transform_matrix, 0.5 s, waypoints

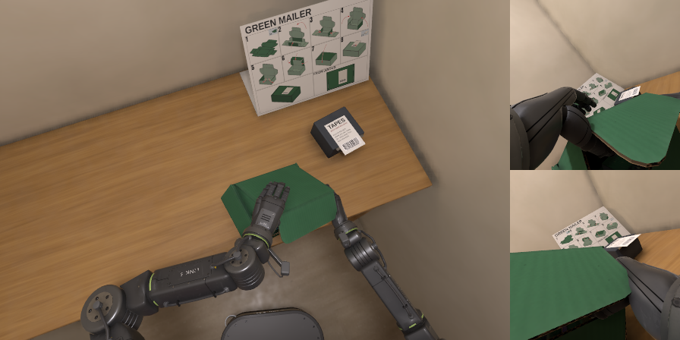R 559 -134 884, 48 83 -29, 87 -49 4, 43, tips 18 15 105, 17 67 105, 3 74 105, -10 72 102, -23 65 91. L 518 -31 1011, 42 -28 -86, -78 36 -51, 69, tips 13 0 105, 18 -81 106, 3 -81 105, -11 -81 102, -23 -82 89. Base. Camera 336 45 1788, 34 -3 -94, -9 -100 0
right matrix: 0.110 0.869 0.482 0.559 0.273 -0.492 0.826 -0.134 0.956 0.040 -0.291 0.884; gripper: 0.043; thumb: 0.018 0.015 0.105; index: 0.017 0.067 0.105; middle: 0.003 0.074 0.105; ring: -0.010 0.072 0.102; little: -0.023 0.065 0.091
left matrix: -0.455 -0.782 0.425 0.518 -0.888 0.363 -0.282 -0.031 0.067 -0.506 -0.860 1.011; gripper: 0.069; thumb: 0.013 0.000 0.105; index: 0.018 -0.081 0.106; middle: 0.003 -0.081 0.105; ring: -0.011 -0.081 0.102; little: -0.023 -0.082 0.089
base: 0.000 0.000 0.000

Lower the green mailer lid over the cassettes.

right matrix: 0.010 0.851 0.525 0.554 0.502 -0.458 0.734 -0.122 0.865 0.256 -0.432 0.882; gripper: 0.045; thumb: 0.013 0.011 0.105; index: 0.018 0.066 0.105; middle: 0.003 0.070 0.105
left matrix: -0.470 -0.716 0.516 0.500 -0.852 0.216 -0.477 0.018 0.231 -0.664 -0.711 0.976; thumb: 0.013 -0.001 0.105; index: 0.018 -0.081 0.105; ring: -0.011 -0.082 0.102
base: 0.000 0.000 -0.001
